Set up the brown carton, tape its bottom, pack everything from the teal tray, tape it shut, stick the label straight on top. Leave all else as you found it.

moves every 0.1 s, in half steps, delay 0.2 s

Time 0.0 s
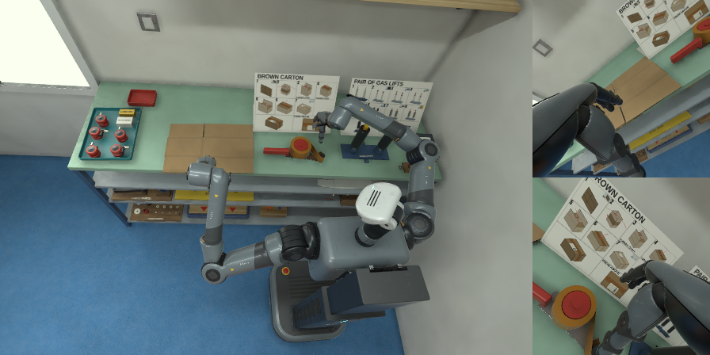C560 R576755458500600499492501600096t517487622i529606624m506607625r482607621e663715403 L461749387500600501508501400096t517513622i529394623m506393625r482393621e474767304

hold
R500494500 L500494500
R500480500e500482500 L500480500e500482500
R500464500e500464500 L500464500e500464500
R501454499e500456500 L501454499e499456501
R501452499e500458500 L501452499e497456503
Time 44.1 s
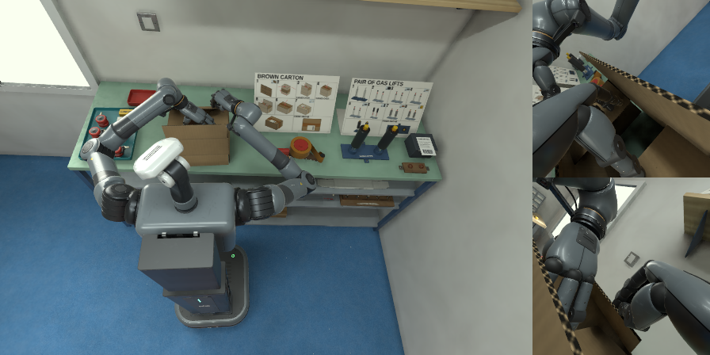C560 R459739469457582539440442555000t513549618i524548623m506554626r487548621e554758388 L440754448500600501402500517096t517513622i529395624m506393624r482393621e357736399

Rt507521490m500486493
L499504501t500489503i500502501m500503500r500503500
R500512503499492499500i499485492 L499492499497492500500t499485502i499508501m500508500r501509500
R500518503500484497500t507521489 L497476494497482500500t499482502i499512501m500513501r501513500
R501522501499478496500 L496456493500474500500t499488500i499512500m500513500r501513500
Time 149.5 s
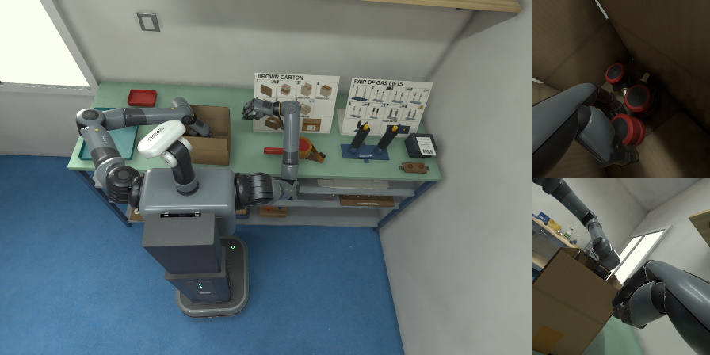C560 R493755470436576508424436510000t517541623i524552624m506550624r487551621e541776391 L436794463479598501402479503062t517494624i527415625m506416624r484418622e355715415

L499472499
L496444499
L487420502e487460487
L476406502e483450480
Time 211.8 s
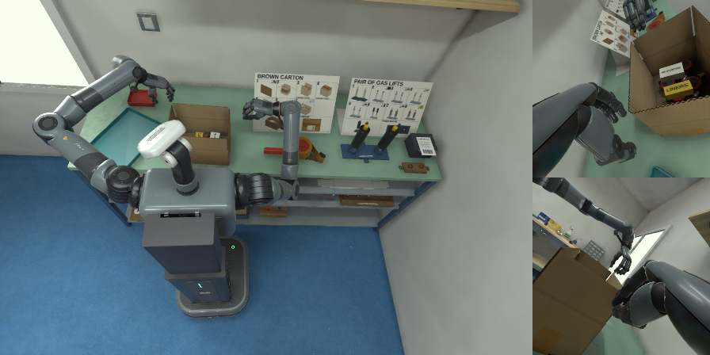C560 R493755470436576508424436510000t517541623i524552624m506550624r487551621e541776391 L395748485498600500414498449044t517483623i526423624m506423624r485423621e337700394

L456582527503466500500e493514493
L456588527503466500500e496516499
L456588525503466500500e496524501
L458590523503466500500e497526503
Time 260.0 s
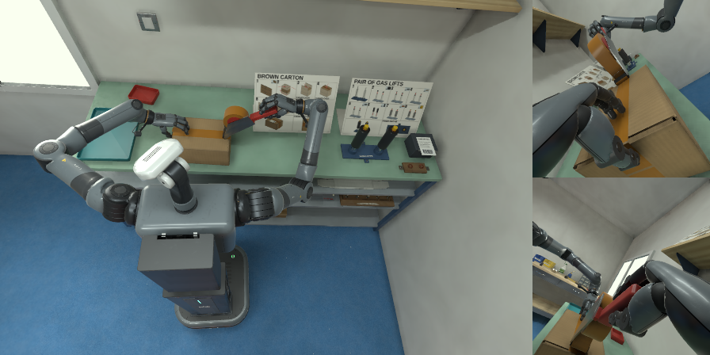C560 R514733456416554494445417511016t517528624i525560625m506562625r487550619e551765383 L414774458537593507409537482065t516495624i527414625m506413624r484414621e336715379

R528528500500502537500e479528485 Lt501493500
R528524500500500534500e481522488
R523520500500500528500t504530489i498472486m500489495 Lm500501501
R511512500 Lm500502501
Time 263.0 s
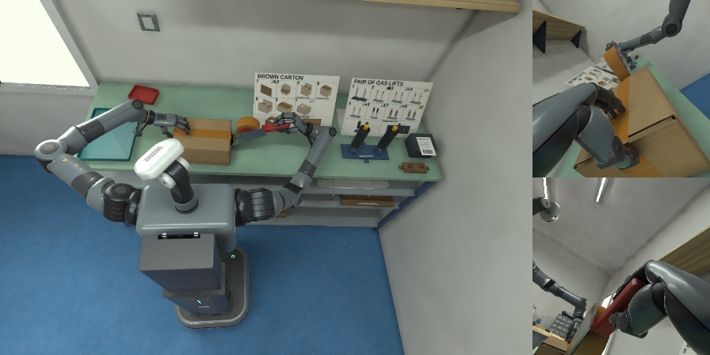C560 R528751456402521493479403509016t516527623i524558625m506561625r487550619e544772381 L414774458537593507409538483064t517494623i527414625m506413624r484414621e336715379

R446450501498500479500
R443448501500500477500e516488498 Lt501489500
R442446502500500477500e517484503 Lm500509500
R441450501500500477500e511486508
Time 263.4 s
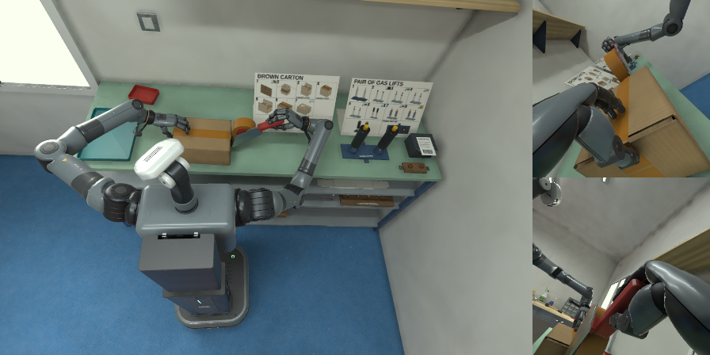C560 R519745456409540492459409510017t515526623i524557625m506560625r487550619e548770381 L414774458537593507409538483063t517493624i527414625m506413625r484414621e336715379

R445456499501502482500e506486511
R455464501501502487500e503488511
R469476500500500494500e500494508 Lm500510499
Re496502504
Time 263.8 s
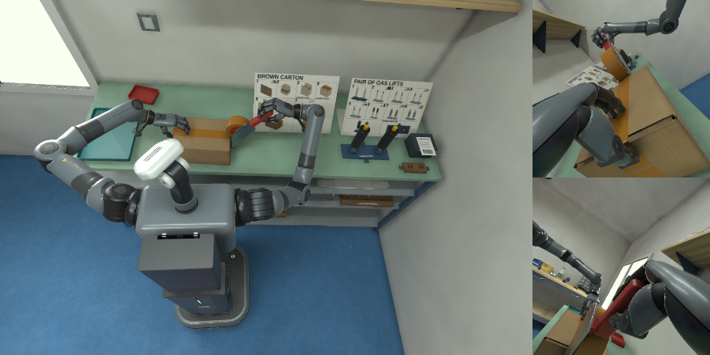C560 R508736456420560493440421510017t515525623i524557624m506560625r487550619e551765383 L414774458537593507409538483063t517493624i527414625m506412625r484414621e336715379

Rt508535488i498476488m500492496
R496496501
Lm500511499
R503486500499500504500 L491498497499500501500t500498500i499506500m500508500r500505500
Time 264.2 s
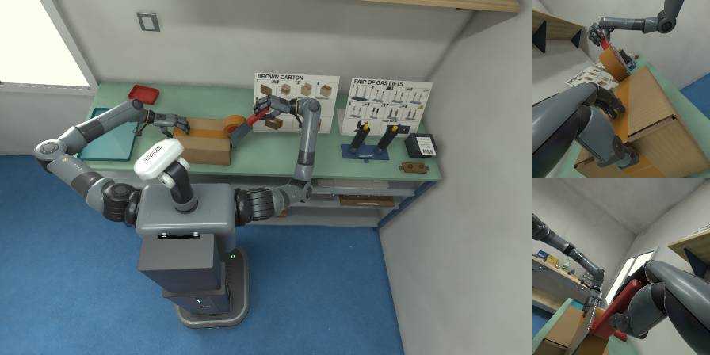C560 R506734456423563493437423510017t516525624i524557624m506560625r487550619e551764384 L414774458537593507409538483063t517493624i527414625m506413625r484414621e336715379

R517470500499500496500 L477478495t500500499m500506500
R531458500500502486500 L467450488499498499500t500502500m500505500r500505500
R542456497500506480500 L466424475500498497500i500505500m500505500r500505500
R547464495498514479500 L467412462500498497500i500505500r500505500
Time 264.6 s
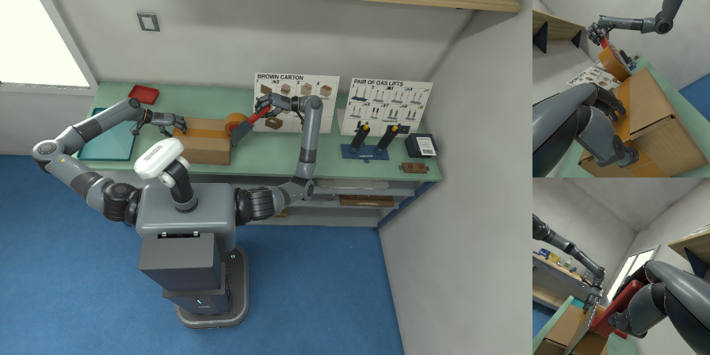C560 R510730457428569492431429511016t517526624i524558625m506560625r487550619e554759386 L410769457538592507409538482056t517492623i527420625m506419625r484419621e334712375

R544484495500522480500 L470406459501496496500i500505500m500505500r500505500
R538502498500526480500 L474406458501496493500i500505500m500505500r500505500
R537508500500530480500 L474408458500498492500i500505500m500505500r500505500
R537508500500530483500 L475418462500498494500i500505500m500505500r500505500
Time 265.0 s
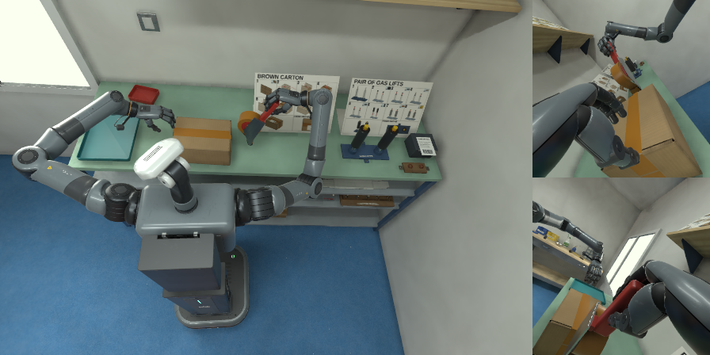C560 R521727457442582503421443525016t517526624i524558625m506560625r487550619e561753382 L403746447541591510412542480051t517494624i526426625m506427625r485425621e329704362

R537510500500530483500 L481432468499498496500i500505500m500505500r500505500
R537510500501530482500 L487454479i500504500m500505500r500505500
R537510500501530482500 L494480492500500497500i500504500m500505500r500505500
R535508501500530483500 Li500505500m500505500r500505500
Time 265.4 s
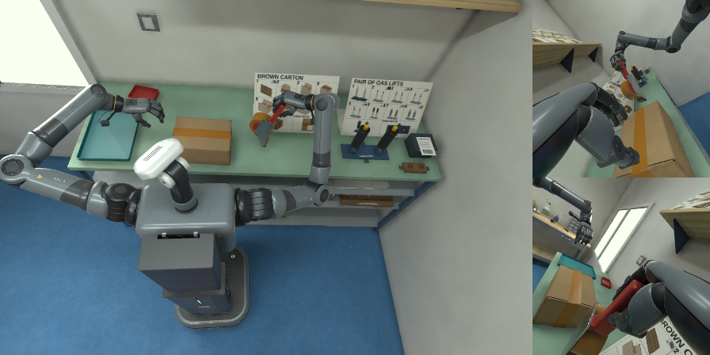C560 R528729457455588513421454541016t517526624i524558625m506560625r487550619e567752374 L400733441543590510413544479046t517494624i526431625m506432625r485430621e329698353

R534508502498530482500 Lm500505500r500505500
R535510501500530480500 Li500505500m500505500r500505500
R535510498501530482500 Li500505500m500505500r500505500
R534510500501530482500 Li500505500m500505500r500505500
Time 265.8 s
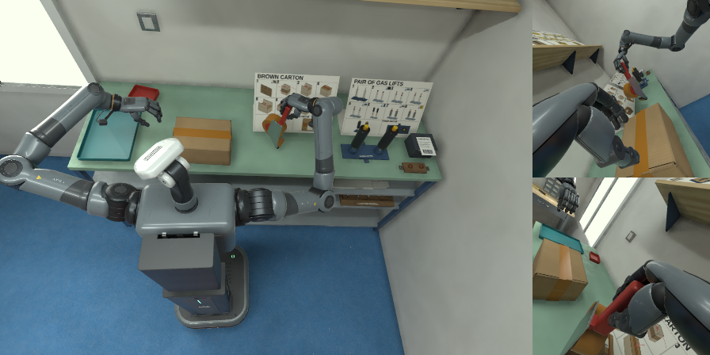C560 R537733458473594521427466559016t517526624i524558625m506560625r487550619e571751366 L400733442544589510413545479040t517494624i525436625m506438625r486437621e328698352

R535510501500530480500 Li500505500m500505500r500505500
R534510502500530480500 Li500505500m500506500r500505500
R534510502500530480500 Li500505500m500506500r500505500
R534510502501530482500 Li500505500r500505500
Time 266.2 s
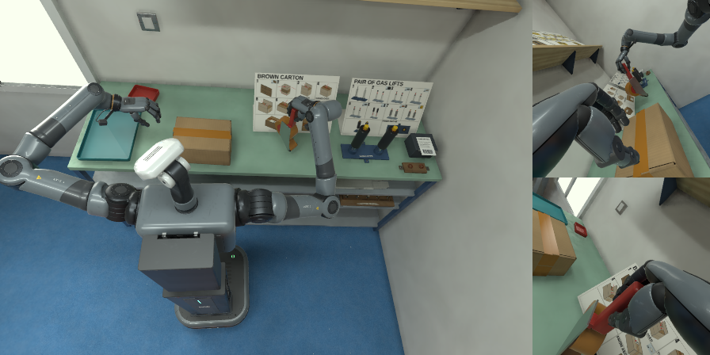C560 R546736458493597524439476575016t517526624i524558625m506560625r487550619e573749360 L400733442544589510413545479034t517494624i524442625m506444625r486443621e328698352

R535510501501530482500 Lt500496500m500501500r500505500
R533510501500530480500 Lt501480498i499507497m500504498
R534510502500530480500 Lt500491500i500503500m500501500
R534512502501530479500 Lt500490500
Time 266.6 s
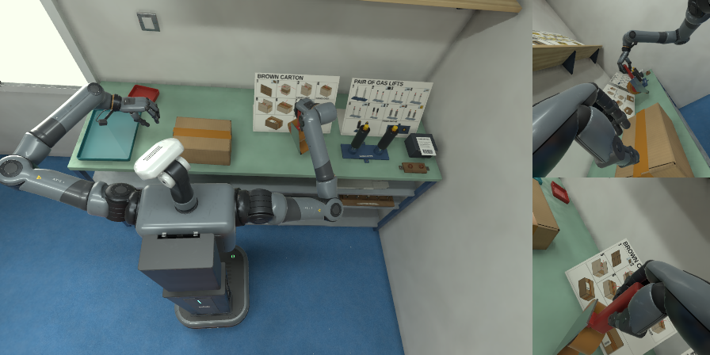C560 R554739459512596523455485588016t518526624i524558625m506560625r487550619e575746356 L400733441544589510413545479024t517488624i524448624m506448625r487448621e328698352

R534512502501530479500t505535487i498475487 Lt500492500i500499501
R528514502501530479500 Lt500491500
R523518503500528477500 Lt500490500
R503532500500522475500 Lt500492500
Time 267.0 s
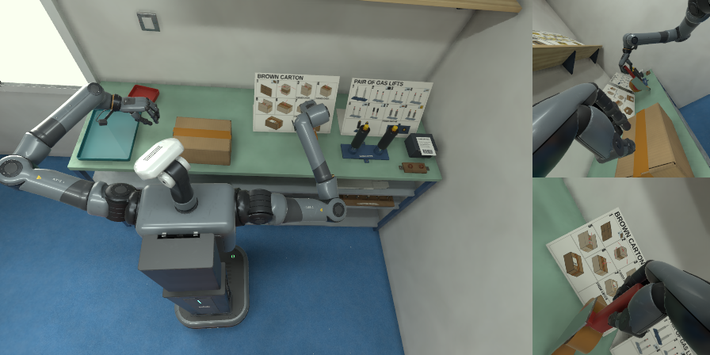C560 R562742460532593518475490596016t518526624i524558625m506560625r487550619e577743354 L400733441544589510413545479010t517475624i524449624m506449625r487449621e328698352

R475552497502512472500 Lt500493500
R450564494504504467500 Lt500493500
R438568492505502466500 Lt500494500
R435570492505500469500 Lt500494500
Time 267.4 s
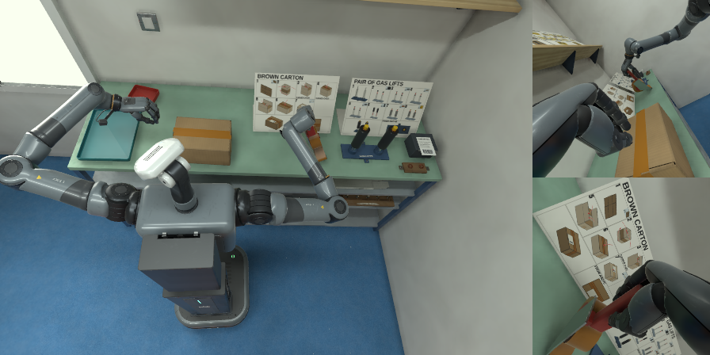C560 R559753459552584514484493598016t516526624i524557624m506561625r487550619e577740353 L400733441544589510413545479001t517467624i524449624m506449625r487449621e328698352

R438570495503498475500 Lt500494500
R443570495500498483500 Lt500494500
R448570494 Lt501487495i499507497m500504498
R452574495497498500500t511534488m500489495 Lt503478490i499513494m500506496
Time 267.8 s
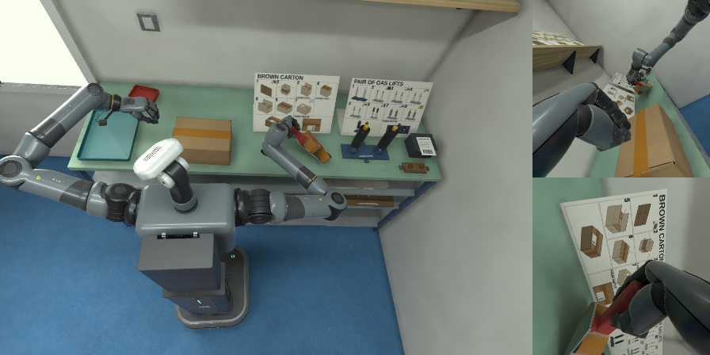C560 R544769458569571516482496598016t513526623i524557624m506562625r487550619e576742359 L399733441544589510413545479000t517460624i524448625m506449625r487449621e328698352

R459576496 Lt502487495i499509497m500504498
R463580498497498503500 Lt502491497i499507498m500502499
R470582499 Lt501500499i500502499m500499500
R477576500500496506500t512535487m500491497e484526499 Li500501499
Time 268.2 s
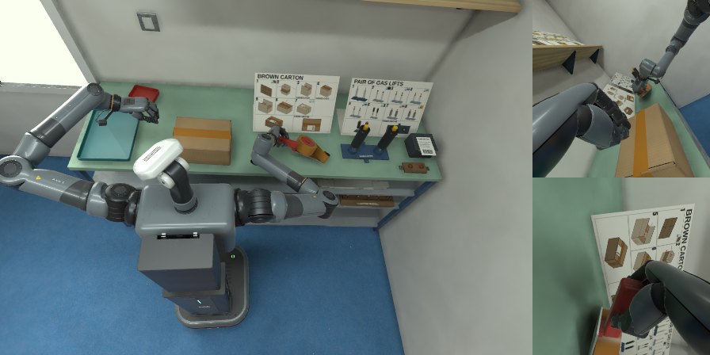C560 R535786457570570513482499598017t514525624i524557624m506561624r487549619e571752363 L399733441544589510413545479000t516458623i524449625m506450624r487449621e328698352

R484562499500496506500 Lt500499499
R490540499499498504500t508537486m500494498r500503502
R496518499 Lm500501500
R497504500500498506500t502531489i498479490m500498499r499508504
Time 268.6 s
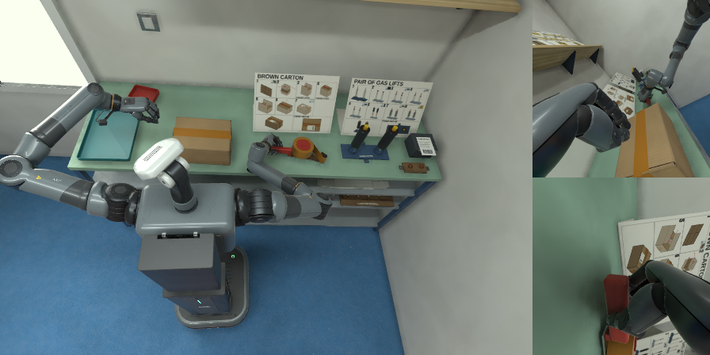C560 R533797456569571513481500598016t520525624i524558625m506557623r487545616e568757363 L400733441544589510413545479000t516460623i524448624m506449624r487449621e328698352

Rt500527491i498481492m500499500r499508505
hold
R500500500500500500500t500514497i499489496m500499500r500504502
Rt501499500i500499499r500499500 Li500502500
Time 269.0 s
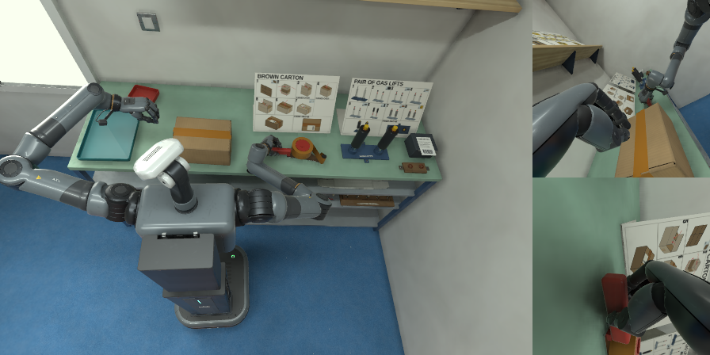C560 R532798456568572514480500598017t520526624i525560625m506559624r487546617e568758363 L400733441544589510413545479000t516460623i524448624m506450624r487449621e328698352

Rt501498500i500500499m500500499r500500499 Lt501497500
Rt500498500i500501500m500501500r500502500
Rt500499500i500501500m500502500r500503500 Li500503499
Rt500498500i500502500m500503500r500504501
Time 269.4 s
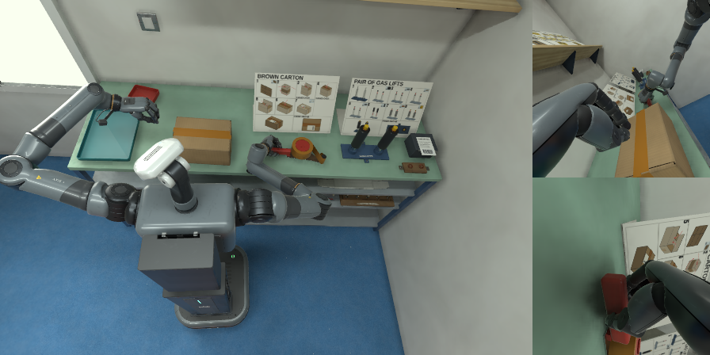C560 R532798457569571514480500598021t521523624i525561625m506559623r487547616e568758363 L400733441544589510413545479000t516460623i524448625m506450624r487449621e328698352

Rt498495499i501509499m500509500r499516503 Lt501497499
Rt497495499i501511500m500511501r498521504
Rt497499499i501509500
Rm500505501r499511502 Li500502499
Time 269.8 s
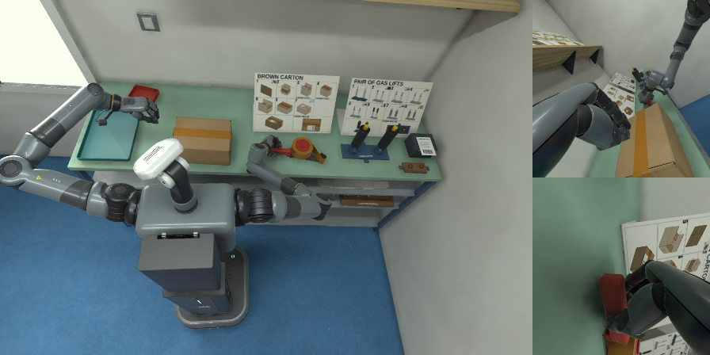C560 R532798457568572514480500598032t519519624i525568625m506567624r486560619e568758363 L399733441544589510413545479000t516460623i524449625m506450624r487449621e328698352

Rt499503500i500501500
Rt499502500r500503500
Lt500497499
Rr500501500
hold
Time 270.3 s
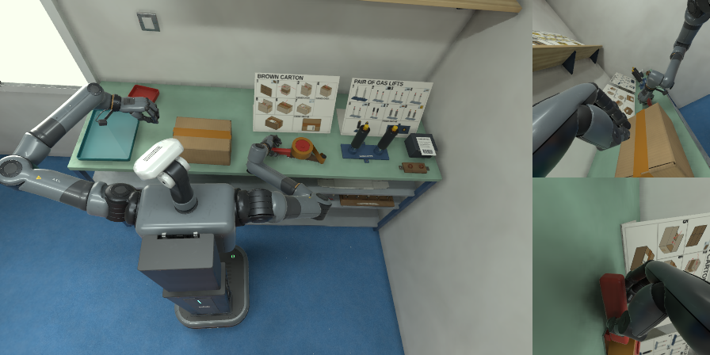C560 R532798457568572514480500598034t517521623i526572625m506572625r485572621e568758363 L400733441544589510413545479000t516459623i524448625m506450624r487449621e328698352

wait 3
R500500497
hold
R501500499
hold
hold
R500474500t500498500i500502500m500503500r500503500
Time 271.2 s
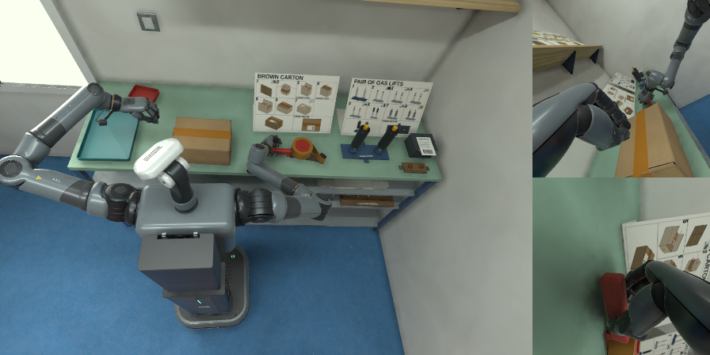C560 R532798456568572514480500598034t517521623i526572625m506572625r485572621e568757363 L400733441544589510413545479000t516459623i524448625m506450624r487449621e328698352

R497446500t500494500i501506500m500507500r499506500
R487428499501496501500m500506500
R475422500504492507500
R455428503507488515500e504486513
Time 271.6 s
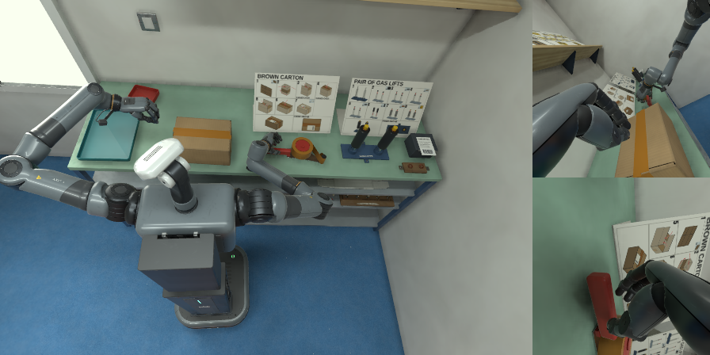C560 R531788456568572515479499598044t517517623i526577625m506577625r485577621e569755364 L400733441544589510413545479000t516459623i524448625m506450624r487449621e328698352

R439440505510482521500
R432446507510478524500
R429448507512478525500
R429448507512478525500
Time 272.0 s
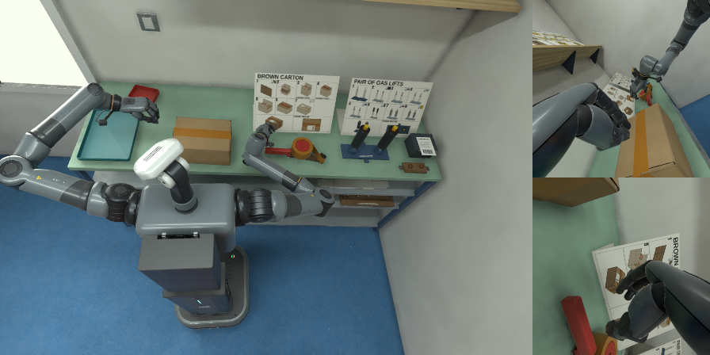C560 R518774458554579528468489594046t517515623i526578625m506578625r485578621e569754366 L400733441544589510413545479000t516459623i524448625m506450624r487449621e328698352

R429448507512478525500
R428450508513478527500
R429452509513478527500
R429456507512478525500
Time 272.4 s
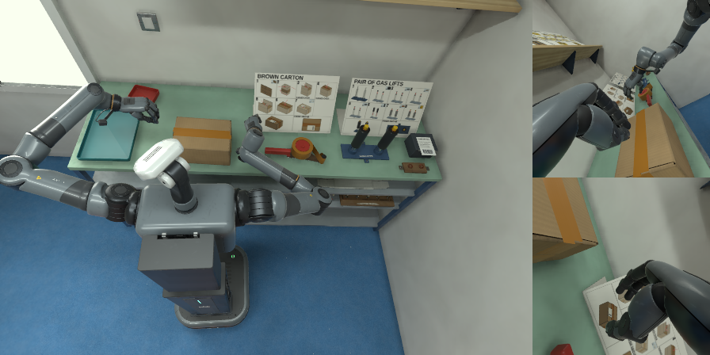C560 R501763460532585543456473586046t517515623i526578625m506578625r485578621e566756369 L400733441544589510413545479000t516459623i524448625m506450624r487449621e328698352

R432460507512478525500e485512513
R431466508513476527500e482516510
R431474508513478527500e479522510
R431476508512478525500e475526512
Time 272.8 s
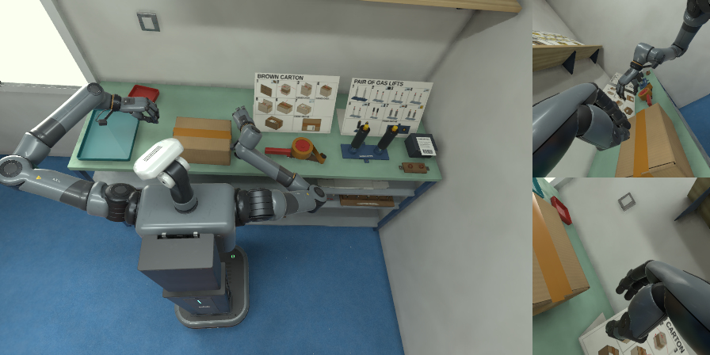C560 R483753462503583555449454573046t517515623i526578625m506578625r485578621e563760372 L399733441544589510413545479000t516459623i524448625m506450624r487449621e328698352

R429476509512476525500e472526512
R429476509513478527500
R429474509513478527500
R429476509512476525500
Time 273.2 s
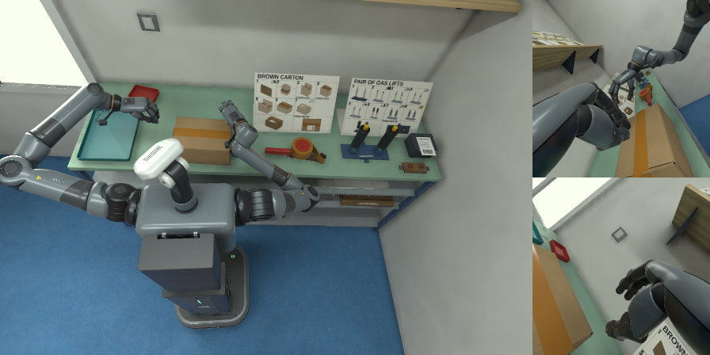C560 R468748464481577560448440561046t517515623i526578625m506578625r485578621e556766375 L400733441544589510413545479000t516459623i524448625m506450624r487449621e328698352

R432478509512478525500
R431476511512478528500
R429476509512478528500
R429476509512478525500
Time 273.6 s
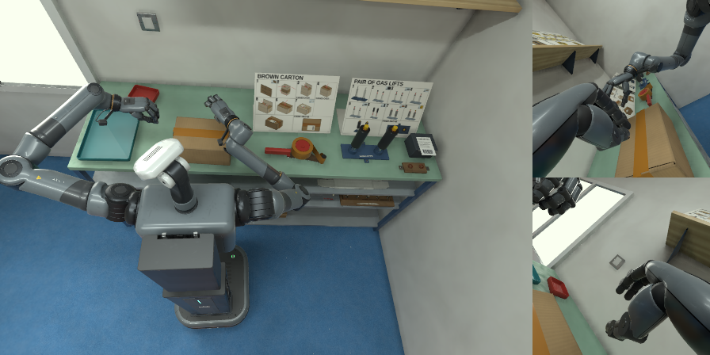C560 R452743467456566561453425546046t517515623i526578625m506578625r485578621e547771379 L400733441544589510413545479000t516459623i524448625m506450624r487449621e328698352

R432478509513478524500
R442482508510482521500
R456486508507486518500
R477492503504492510500
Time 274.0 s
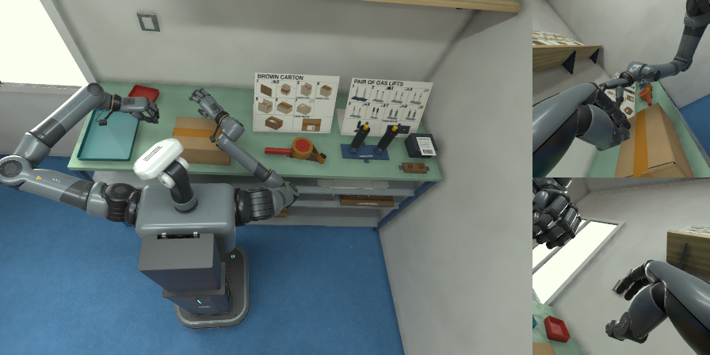C560 R436737469436551558461414533046t517515623i526578625m506578625r485578621e537774384 L399733441544589510413545479000t516459623i524448625m506450624r487449621e328698352

hold
hold
R500500500
hold
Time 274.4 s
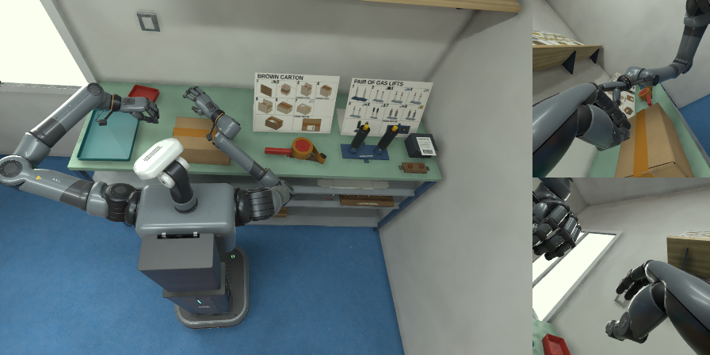C560 R433736469432547556464412530046t517515623i526578625m506578625r485578621e535775385 L400733441544589510413545479000t516459623i524448625m506450624r487449621e328698352

R500500500 B500500497
B499500492
B497500485
B496500478
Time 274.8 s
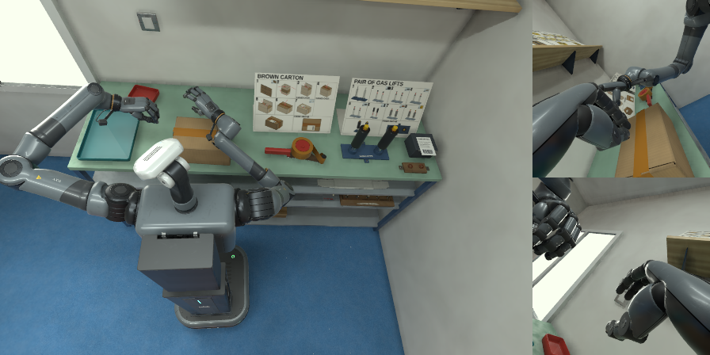C560 R434736469432547557464412530046t517515623i526578625m506578625r485578621e535775384 L400733442544589510413545480000t516459623i524448625m506450624r487449621e329698353

B496500472
R503500500 L503498500 B496500467
B495500463
B493500458
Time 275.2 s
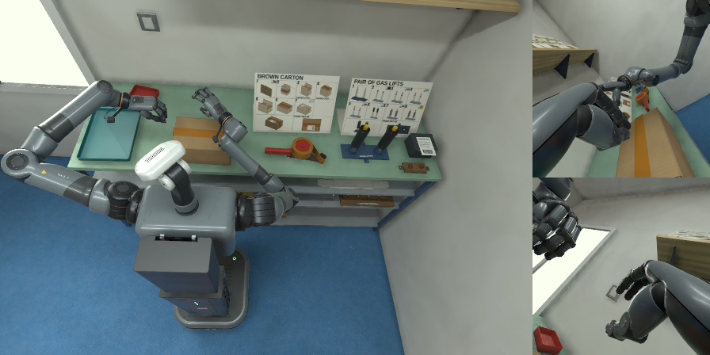C560 R446736469437547562466412533046t517515623i526578625m506578625r485578621e540775375 L410733444545589506412545487000t516459623i524448625m506450624r487449621e332698362

L501500499 B492500452
B492500447
B492500443
R503500500 B491501438
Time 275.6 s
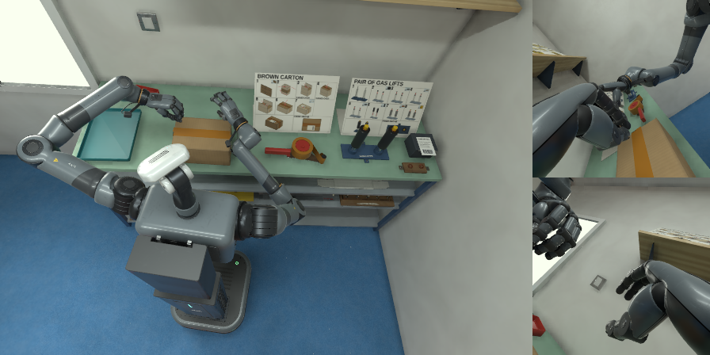C560 R467736465447547571472412537046t517515623i526578625m506578625r485578621e547775359 L428733445545589500411545500000t516459623i524448625m506450624r487449621e339698375

L501500501 B490501434
B489501431
B489501428
B489501425
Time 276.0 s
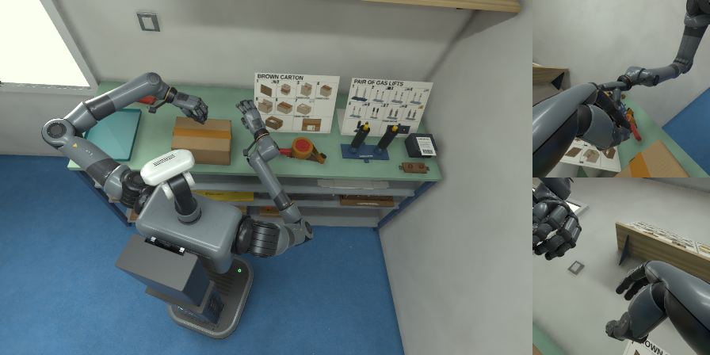C560 R495736455462547580480412542046t517515623i526578625m506578625r485578621e553775335 L453733444544589491413545517000t516459623i524448625m506450624r487449621e351698393

B488501422
B488501420
B488501418
B488501417
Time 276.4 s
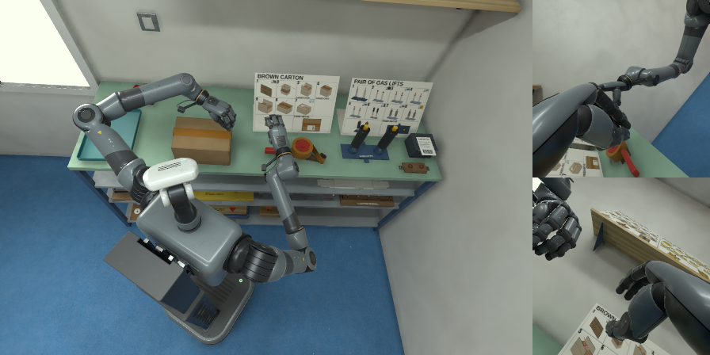C560 R525736436482547586490412546046t517515623i526578625m506578625r485578621e553775306 L482733436541589480419545537000t516459623i524448625m506450624r487449621e371698410

R501500499 B487501416
B487501415
B487501415
B487501416
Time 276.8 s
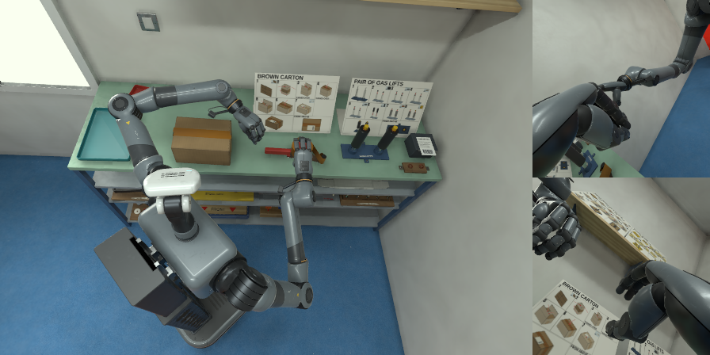C560 R552736409504547588502412547046t517515623i526578625m506578625r485578621e545775276 L509733419535589471431545557000t516459623i524448625m506450624r487449621e395698423

B488501417
L499500499 B488501417
B488501419
B488501422
